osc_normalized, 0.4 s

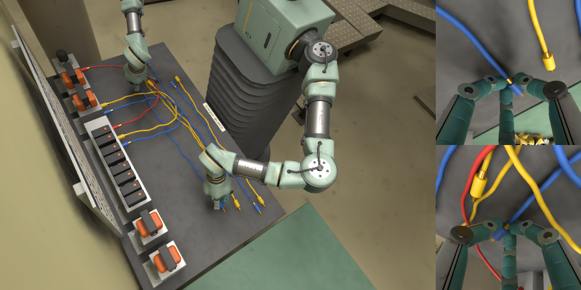R 493 -226 38, 0 -32 -95, 97 21 -7, 8, tips 0 -18 149, 8 6 147, -7 6 147. L 460 384 38, -3 32 -95, -99 11 6, 9, tips 0 17 149, 8 -6 147, -7 -7 148. Base. Camera 725 536 962, -36 -33 -87, -83 53 15

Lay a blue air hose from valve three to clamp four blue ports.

[-0.074, 0.198, 0.252, -0.148, -0.056, 0.351, 1.00, 0.000, 0.000, 0.000, 0.000, 0.000, 0.000, 0.000, 0.000, 0.000, -0.099, 0.087, 0.249, 0.150, -0.049, -0.319, 1.00, 0.000, 0.000, 0.000, 0.000, 0.000, 0.000, 0.000, 0.000, 0.000, 0.000, 0.000, 0.000]
